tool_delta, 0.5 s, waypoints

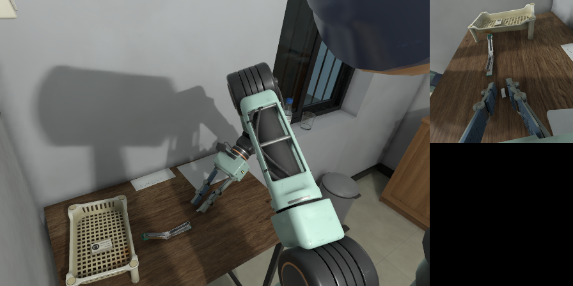R 13 645 627, -58 60 -55, -69 0 72, 26. Camera 678, 5 56 83, 100 -8 0

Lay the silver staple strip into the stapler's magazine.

R491499510500500500500
